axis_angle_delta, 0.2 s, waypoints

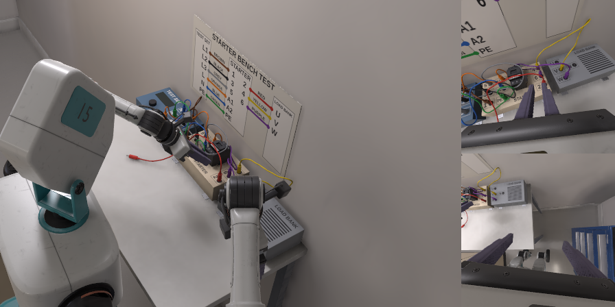R 384 -217 404, 22 17 -96, -13 -97 -20, 128. L 574 272 170, 67 -9 -74, -14 -99 0, 19. Base. Camera -58 -731 1309, 43 59 -68, 85 -51 10

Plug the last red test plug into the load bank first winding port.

right position: 0.0 0.0 0.0
left position: -1.2 2.9 0.1; rotation: 0.17 0.85 -0.50 10.0; gripper: 2.2
base: 0.0 0.0 0.0
